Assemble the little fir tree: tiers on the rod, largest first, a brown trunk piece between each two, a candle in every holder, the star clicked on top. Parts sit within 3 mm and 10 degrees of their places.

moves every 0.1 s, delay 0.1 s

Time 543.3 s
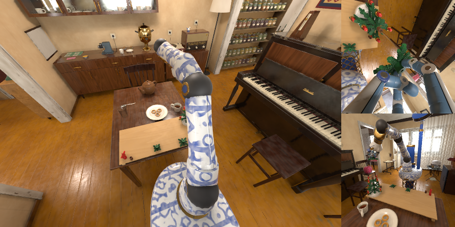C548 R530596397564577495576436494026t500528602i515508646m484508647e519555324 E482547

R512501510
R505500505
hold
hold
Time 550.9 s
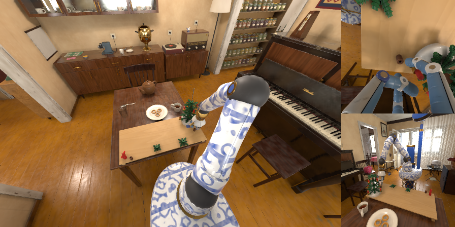C548 R546675372500599517497483599036t500528602i522513647m478512646e550550311 E482547

R500516500
R500511500
hold
R500501500
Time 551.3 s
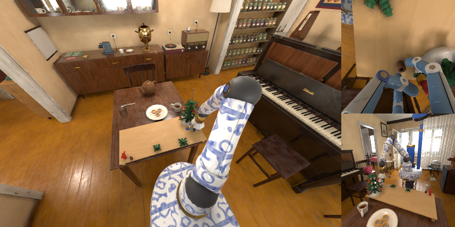C548 R546682372500599517497483599036t500528602i522513647m478512646e550553316 E482547

hold
hold
Ri492495500m509495500
hold
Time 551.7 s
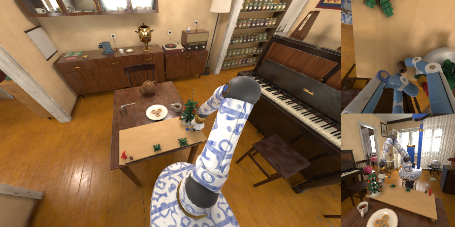C548 R546682372500599517497483598036t500528602i522513647m478512646e550553317 E482547

Rm507496500
hold
Ri495498499m504499499
Ri493498498m506498499
